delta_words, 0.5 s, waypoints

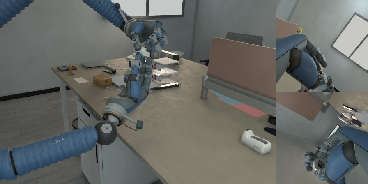R 21 239 927, 16 -91 38, 38 41 83, 46, tips 26 39 198, 42 110 200, 11 111 200, -18 64 105. L 30 184 959, -17 35 -92, -95 19 24, 23, tips 27 -50 198, 42 -99 200, 11 -100 199, -18 -65 106. Camera 625, 1 37 93, 100 -2 0

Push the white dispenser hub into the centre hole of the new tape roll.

R right 0 close 2t500502500i500499500m500500499r500500500 L left 1 up 1 tipright 2 close 13t499493500i500508500m500507500r500500500
